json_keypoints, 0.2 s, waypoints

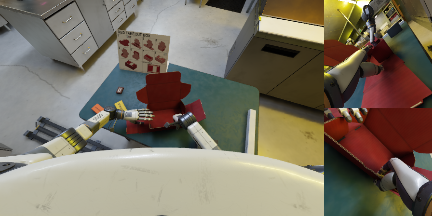R 390 -98 774, -26 -5 -96, 94 23 -27, 0, tips 15 36 123, 17 50 124, 5 50 124, -13 47 121, -28 49 109. L 432 134 763, 2 -54 -84, 2 84 -54, 81, tips 27 -53 119, 27 -144 97, 4 -153 102, -18 -149 92, -42 -123 84. Base. Head 0 62. Camera 113 0 1562, 47 0 -88, 0 -100 0
{"right": {"points": [421.6, -91.6, 889.7, 381.0, -100.3, 776.6, 399.7, -95.6, 771.3], "thumb": [14.9, 36.4, 122.9], "index": [17.3, 49.9, 123.9], "middle": [4.8, 49.6, 123.6], "ring": [-12.5, 46.7, 121.0], "little": [-27.9, 49.0, 109.0]}, "left": {"points": [429.5, 198.8, 864.0, 433.6, 175.9, 736.0, 431.3, 91.4, 790.6], "thumb": [27.5, -52.9, 118.7], "index": [26.7, -143.8, 96.5], "middle": [4.5, -153.2, 101.7], "ring": [-17.7, -149.4, 91.9], "little": [-41.6, -122.9, 84.4]}, "base": [0.0, 0.0, 0.000], "head": [-0.001, 1.082]}

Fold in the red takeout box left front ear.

{"right": {"points": [420.5, -92.5, 884.5, 378.8, -101.5, 772.0, 397.4, -96.9, 766.5], "thumb": [16.3, 59.3, 113.7], "index": [20.0, 36.0, 117.2], "middle": [4.9, 44.1, 120.9], "ring": [-12.0, 44.5, 119.9], "little": [-27.9, 49.6, 109.0]}, "left": {"points": [422.3, 197.9, 860.7, 426.4, 175.1, 732.6, 424.0, 90.5, 787.3], "thumb": [28.1, -52.8, 118.7], "ring": [-17.8, -146.4, 95.9], "little": [-42.1, -121.8, 85.5]}, "base": [0.0, 0.1, 0.000]}
